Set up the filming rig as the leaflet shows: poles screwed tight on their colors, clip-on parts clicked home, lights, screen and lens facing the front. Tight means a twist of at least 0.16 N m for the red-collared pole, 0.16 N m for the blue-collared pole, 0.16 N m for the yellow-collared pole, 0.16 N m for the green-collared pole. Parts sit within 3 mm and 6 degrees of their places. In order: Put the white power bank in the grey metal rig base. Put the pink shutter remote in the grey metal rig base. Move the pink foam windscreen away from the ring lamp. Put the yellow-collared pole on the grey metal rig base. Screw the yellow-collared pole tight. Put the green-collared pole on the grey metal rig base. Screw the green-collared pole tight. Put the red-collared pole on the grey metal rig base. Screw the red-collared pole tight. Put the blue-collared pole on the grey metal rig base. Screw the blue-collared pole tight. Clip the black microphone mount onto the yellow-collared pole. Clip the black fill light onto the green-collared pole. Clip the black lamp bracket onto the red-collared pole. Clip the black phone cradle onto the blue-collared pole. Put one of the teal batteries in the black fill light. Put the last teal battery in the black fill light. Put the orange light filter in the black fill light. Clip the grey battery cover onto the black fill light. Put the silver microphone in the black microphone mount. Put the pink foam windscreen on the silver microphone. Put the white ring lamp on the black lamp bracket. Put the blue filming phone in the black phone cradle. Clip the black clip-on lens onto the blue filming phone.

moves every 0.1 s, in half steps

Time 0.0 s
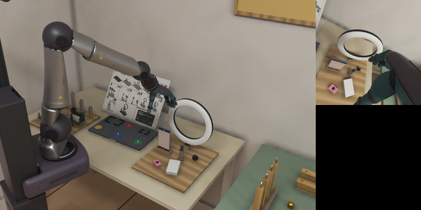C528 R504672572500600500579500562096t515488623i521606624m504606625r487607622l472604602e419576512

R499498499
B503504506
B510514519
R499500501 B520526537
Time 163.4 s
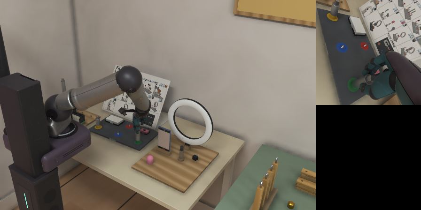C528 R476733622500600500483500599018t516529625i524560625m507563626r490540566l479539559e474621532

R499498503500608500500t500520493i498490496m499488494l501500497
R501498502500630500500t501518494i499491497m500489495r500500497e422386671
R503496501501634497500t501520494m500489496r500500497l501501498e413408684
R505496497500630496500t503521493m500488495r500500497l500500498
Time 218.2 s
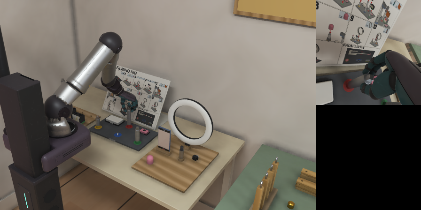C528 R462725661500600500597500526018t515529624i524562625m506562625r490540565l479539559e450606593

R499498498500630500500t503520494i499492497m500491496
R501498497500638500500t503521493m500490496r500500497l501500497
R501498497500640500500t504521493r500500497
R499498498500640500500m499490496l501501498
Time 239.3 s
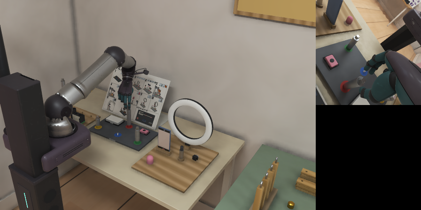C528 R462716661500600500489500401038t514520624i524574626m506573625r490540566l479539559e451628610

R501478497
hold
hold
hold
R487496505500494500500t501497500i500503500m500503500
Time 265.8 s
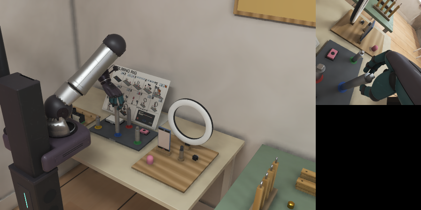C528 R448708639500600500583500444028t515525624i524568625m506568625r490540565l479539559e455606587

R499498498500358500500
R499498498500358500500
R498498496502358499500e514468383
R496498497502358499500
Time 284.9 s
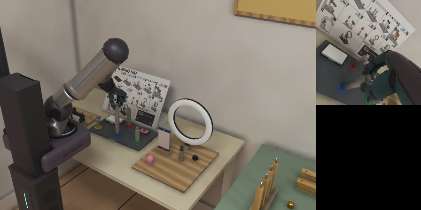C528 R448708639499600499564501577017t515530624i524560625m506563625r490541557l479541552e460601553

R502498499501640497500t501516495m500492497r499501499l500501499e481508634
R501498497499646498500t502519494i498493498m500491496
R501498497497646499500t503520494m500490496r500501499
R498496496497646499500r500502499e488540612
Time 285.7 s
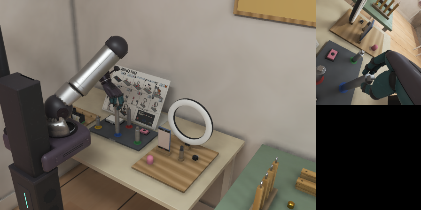C528 R448708639500600501567501426017t515530624i524561625m506563625r490543556l478542551e457610589

R496498497498616501500
R496496497498568501500t502518494
Rt501508498i499496499m500495498
Rt499500500i500500499m500501500
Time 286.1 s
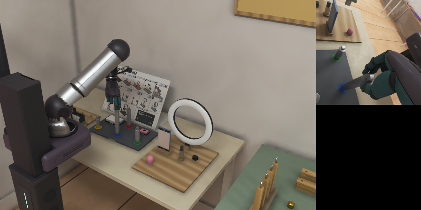C528 R448708639501600500522500402017t516530624i524562625m506563625r490543556l478542551e458614592

R496498497501500502500t499498500i500502500m500502500
Rt499496500i500504500m500504500
R499498498
hold
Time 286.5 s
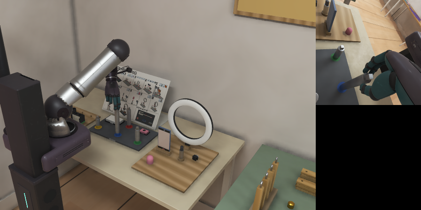C528 R447708639500600500522500402025t515526624i524566625m506567625r490543556l478542551e458614592

hold
Ri500501500
R501500497500470500500r500499502l500500503
R501502497500424500500i500501500r500498506l500499504e495488491
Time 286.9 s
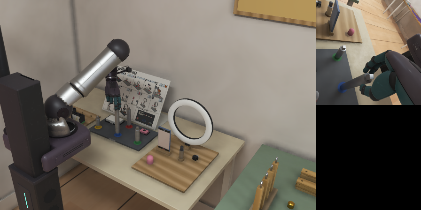C528 R448708639500600500525500403027t515526624i524567625m506568625r490543556l478542552e458614592

R499500498500382500500r500499504l501498506
R499498498500362500500r500499506l500499503
R499498498500356500500r500499505
R499498498502354499500r500498503l500500502e502458429
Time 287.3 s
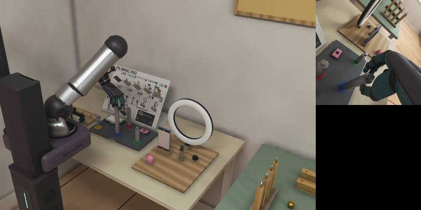C528 R448708639499600500590500456027t515526624i524567625m506568625r490540564l478540557e457608586

R499498498502354499500r500500502
R497498499502354499500r500500501
R497498499500354500500e518472378
R496498497500354500500t500502500i500498500m500498500l501499501
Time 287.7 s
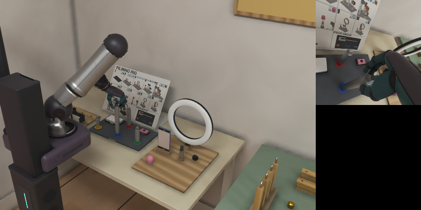C528 R448708640500600499592501540027t515526624i524567625m506568625r490540566l478540559e458602570

R498498496502362499500t500505500i500495500m500495500
R497498495503372501500t500505500i500495500m500495500e515502380
R498498496503388501500t499500500i500494500m500494500
R501498497503424501500t499502499i500499499m500499499
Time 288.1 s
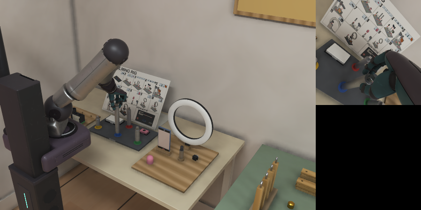C528 R448708639501600498541501591020t516527625i524562626m506563626r490540566l479539559e461601550

R502496499503468501500t500509498i499497499m500496498r500500499l500500499
R499498498503526501500t501518495i498494498m500494497r500500497l500500497e506506508
R500498500503574501500t501521493i498491497m500491496
R500498500503608501500r500500497l501500497
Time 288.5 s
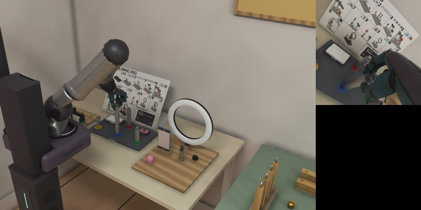C528 R448708639500600499548501588017t515530624i524562625m506563625r490540563l479539557e461601549

R501498502502628499500i499490497m499489496r500500497l501501498e490504616
R503496501500640500500t502519494l501501498
R502496499499646498500r500500497l500500498
R501496497499646498500e482528626
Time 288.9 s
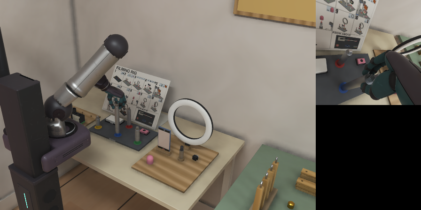C528 R448708640499600501599501517016t515530624i524560625m505562625r490540560l479540554e459602569

R498496496497646499500t503521493i498493497m500491496r500501497l500500498
R498498496497646499500
R498496496497648499500
R497496495497648499500r499501498l500501499e506548560
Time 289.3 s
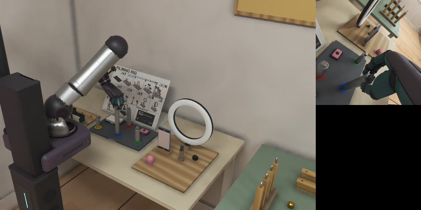C528 R448708640500600501576501436017t515530624i524561625m505563625r490541558l479540552e457608586

R497496495498646501500
R498496496498620501500
R496496497498572501500t502519494m500490496r500502499l500501499
Rt501510498i499495499m500495498r500501500
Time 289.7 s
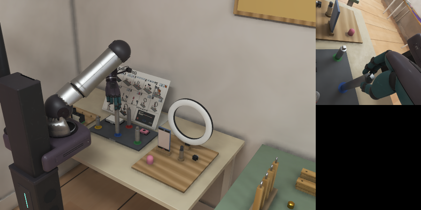C528 R448708639500600500523500403017t516531624i524562625m505563625r490542556l478542551e459615591

Rt499500500i500499500m500499500r500499500l500500501
Rt499498500i500502500m500502500l500499501
R499498498501500502500t499496500i500504500m500504500
R499498498
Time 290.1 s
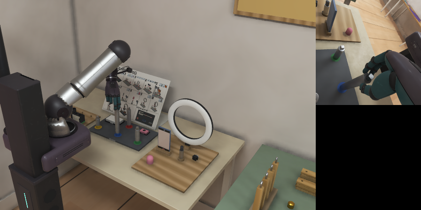C528 R448708639500600500522500402024t516527625i524565625m506566626r490541556l478541552e459615592

hold
Ri500501500m500501500r500500502l501500502
Ri500501500r500499503l501498503
R499500498500474500500r500499507l501499505
R499500498502428499500t499500500i500501500m501500500
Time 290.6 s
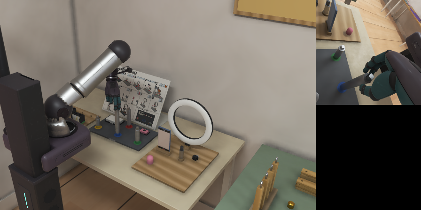C528 R448708639499600500525500403026t516526625i524567625m506568626r490540560l478539555e459615591

R499498498502386499500l500500503
R501498497500364500500r500500502
R502496499499356498500r500500502l500500502e496460448
R500498500499354498500
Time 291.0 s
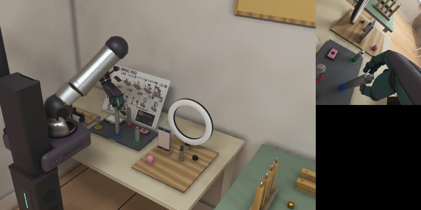C528 R448708639499600500583501444027t515526625i524567625m506567626r490540565l478539558e457609587

R499498498502354499500
R496498497502354499500l501500501e513462394
R498498496500354500500
R496498497500354500500
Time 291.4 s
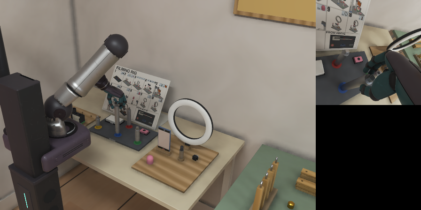C528 R448708640500600499596500528027t515526625i524567625m507567626r490540566l479539560e459602570

R498498496502360499500t500506500i500495500m500494500e522494363
R497498495503372501500
R498498496503386501500t500506500i499494500m500494500e510504401
R499496498503420501500t500500499i499494500m500499499
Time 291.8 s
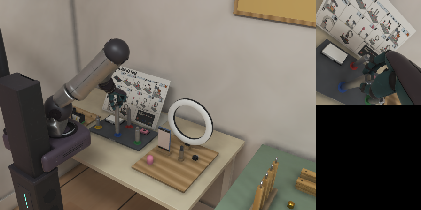C528 R448708639501600498548501588020t516529625i524563626m507564626r490540566l479539560e461601550

Rt500508498i499497499m500495498l500500499
R500498500503486501500t501516495i499495498m499492496r500501498l500500497
Rt501517495r500500497
Rt500516495r500500497l501500497
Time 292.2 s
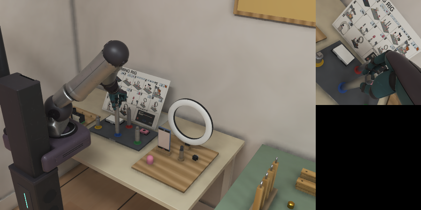C528 R447708639501600500531500595017t516530624i523561625m506563625r490540564l479539557e461601546

Rt500516495i499495498m500492497r500500497l501501498
Rt500518495i499494498m500491497r500500497l501501498
Rt500520493i499493497m500490496r500500497l500500498
R500496500500518500500t501521493i499492497r500500497l500500498
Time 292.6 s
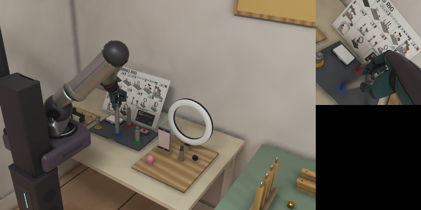C528 R447708639500600500531500595017t516530624i523561625m506563626r490540560l479540554e461601546

R500498500500552500500l500500498
R500498500500588500500i499493498r500501498l500501498e503504562
R502498499500616500500
R502496499502632499500
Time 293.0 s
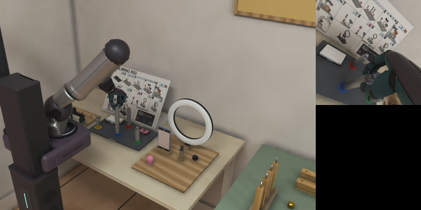C528 R448708639500600499560501580017t516530624i524561625m506563626r490540558l479541552e461602554

R502496499499640498500t500521493r500501499l500501499e482510635
R501496497499644498500
R501496497499644498500
R500496496497644499500r499501499
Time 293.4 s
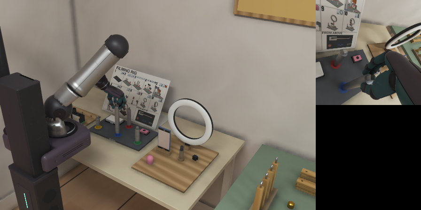C528 R448708640499600501600501499017t514530624i524560625m506563626r490541557l478542551e458604576

R500496496497644499500e492544590
R497498495497644499500
R497498495497644499500
R497496495498638501500
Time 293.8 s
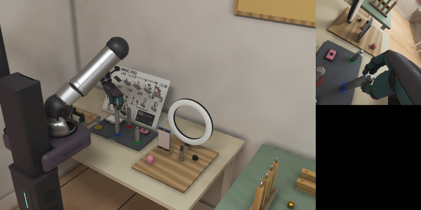C528 R448708640500600501565500424017t514530624i524561625m506564626r490542556l478542551e458611589

R495496496498600501500
R496496497498554501500t502516495i499494498m500491496r500501500
Rt500506499i499498500m500496499
Rt499499500i500501500m500501500r500499500
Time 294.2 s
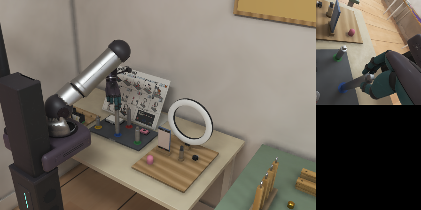C528 R448708639500600500525500403018t516530624i524562625m507564626r490543556l478542551e459614592

Rt499497500i500503500m500503500r500499500
Rt499496499i500504499m500504499
hold
Rt500498500
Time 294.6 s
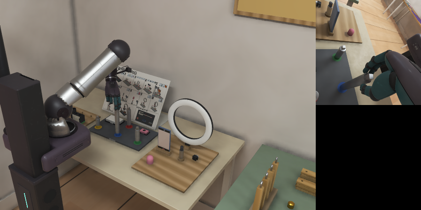C528 R448708639500600500525500403026t515526624i524566625m507568625r490542556l478542551e459614592

R501500497
R501500497500494500500i500501500r500499502l500499501
R501500497500458500500r500498503l500500503
R501500497501412502500i500501501r500499506l500499504e495484487
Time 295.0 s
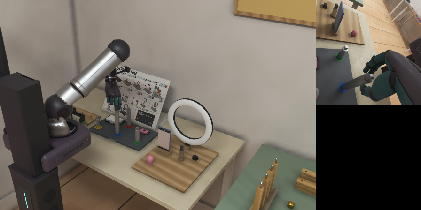C528 R448708639500600500532500405027t515525624i524567625m507568625r490540558l478541552e458614592

R499500498501376502500r500500504
R500498500502362499500r500500503l501498505
R498498501502358499500r500500502l501498503
R499498498502356499500r500500502l501499503e505460423
